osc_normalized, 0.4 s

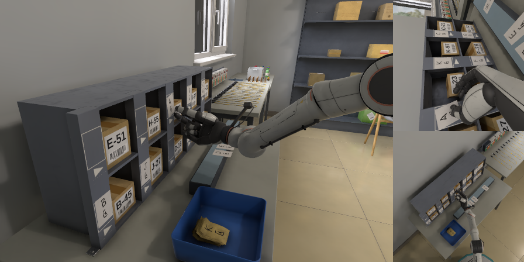R 850 -287 234, 85 35 40, 53 -67 -52, 32, tips 21 40 176, 34 93 178, 9 93 178, -14 57 94, -31 55 85. Base. Camera 357 410 485, 48 -80 -36, -85 -52 1

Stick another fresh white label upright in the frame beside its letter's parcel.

[0.043, 0.019, 0.022, 0.000, 0.000, 0.000, 0.52, 0.000, 0.000, 0.000, 0.000, 0.000, 0.000, 0.000, 0.000, 0.000, 0.000, 0.000, 0.000, 0.000, 0.000, 0.000, 0.000, 0.000, 0.000]
